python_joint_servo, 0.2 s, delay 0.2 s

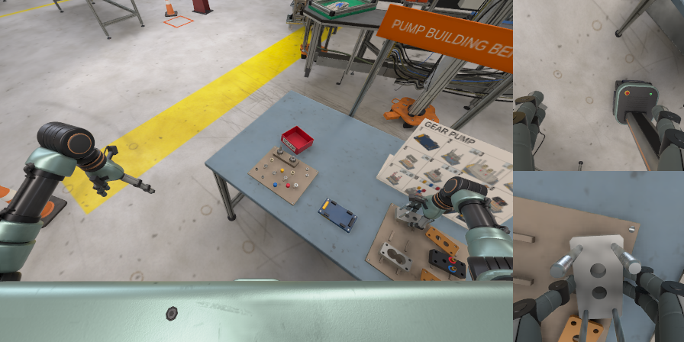R joints 11 47 51 48 -74 -3, 397 -630 26, 0 0 -100, 91 -42 0, 49, tips 0 -33 145, 12 33 146, -12 33 146. L joints 5 52 112 56 -108 108, 416 417 228, 0 0 -100, 0 -100 0, 126, tips 0 75 145, 12 -74 147, -12 -74 147. Torso joints 886. Base. Head 0 56. Camera 124 -1 777, 55 0 -83, 0 -100 0
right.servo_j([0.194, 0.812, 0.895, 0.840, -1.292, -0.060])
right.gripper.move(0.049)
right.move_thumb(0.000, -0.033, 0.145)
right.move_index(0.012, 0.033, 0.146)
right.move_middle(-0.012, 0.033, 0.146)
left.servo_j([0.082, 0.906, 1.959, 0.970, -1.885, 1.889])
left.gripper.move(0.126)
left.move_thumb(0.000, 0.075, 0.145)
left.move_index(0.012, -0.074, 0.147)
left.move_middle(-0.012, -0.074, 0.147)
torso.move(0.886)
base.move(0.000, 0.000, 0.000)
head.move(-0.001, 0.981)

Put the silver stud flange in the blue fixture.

right.servo_j([0.163, 0.839, 0.953, 0.866, -1.315, -0.029])
right.gripper.move(0.034)
right.move_thumb(0.000, 0.000, 0.133)
right.move_index(0.012, 0.005, 0.138)
right.move_middle(-0.012, 0.005, 0.138)
left.servo_j([0.078, 0.911, 1.960, 0.975, -1.880, 1.892])
head.move(0.002, 0.981)
